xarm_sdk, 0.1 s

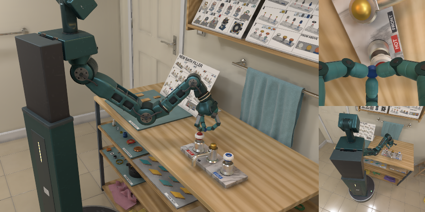R 434 -416 139, -1 1 -100, -42 91 1, 14, tips 0 -15 136, 14 8 137, -13 7 137. Base. Camera -702 -1206 899, 65 63 -42, 70 -72 1
arm.set_servo_cartesian([434.5, -416.2, 138.8, 179.5, -0.1, -154.9])
arm.set_gripper_position(80)
arm.move_thumb(0.0, -14.9, 136.4)
arm.move_index(13.9, 8.0, 136.9)
arm.move_middle(-12.8, 7.4, 137.0)
base.move(0.0, 0.0, 0.0)

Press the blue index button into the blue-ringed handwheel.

arm.set_servo_cartesian([415.8, -470.5, 139.6, 180.0, -0.1, -158.9])
arm.set_gripper_position(0)
arm.move_thumb(0.0, -4.4, 128.7)
arm.move_index(-3.1, -2.0, 122.0)
arm.move_middle(4.1, -2.6, 122.1)
